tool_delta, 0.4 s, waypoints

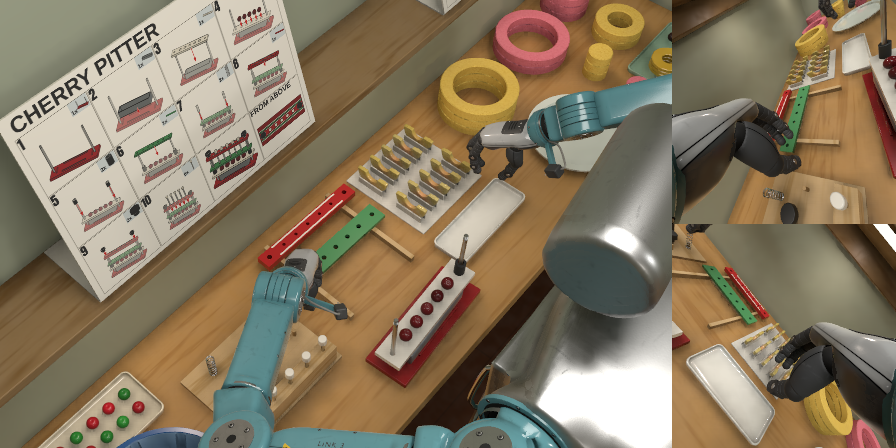R 280 1241 1001, -6 100 3, -89 -7 46, 29, tips 15 25 124, 24 69 126, 6 69 126. L -42 1272 761, 11 99 7, -3 8 -100, 28, tips 15 -25 124, 24 -68 126, 6 -68 125. Base. Camera 1383, 0 82 58, 100 0 0

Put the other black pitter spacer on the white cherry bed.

R500500500500500500499t500500500i500500500m500500500 L384569527500488500501t500500500i500500500m500500500 B500500500
